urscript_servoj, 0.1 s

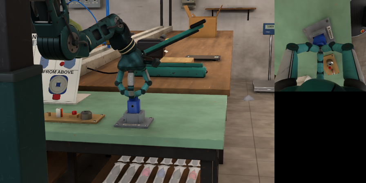R joints 11 15 87 -25 -71 -141, 506 -129 86, 0 0 -100, -66 75 0, 9, tips 0 -12 135, 11 7 135, -11 6 136. Torso joints 757. Base. Camera -843 -527 393, 94 27 -20, 27 -96 -2
servoj([0.1951, 0.2703, 1.5248, -0.4304, -1.2398, -2.4623])
rq_move(239)
set_thumb([0.000, -0.012, 0.135])
set_index([0.011, 0.007, 0.135])
set_middle([-0.011, 0.006, 0.136])
set_torso([0.757])
set_base([0.000, 0.000, 0.0000])

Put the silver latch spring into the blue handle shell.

servoj([0.1976, 0.2704, 1.5235, -0.4278, -1.2366, -2.4633])
rq_move(255)
set_thumb([0.000, -0.008, 0.132])
set_index([0.007, 0.000, 0.131])
set_middle([-0.007, 0.001, 0.132])
set_base([0.000, 0.000, -0.0004])
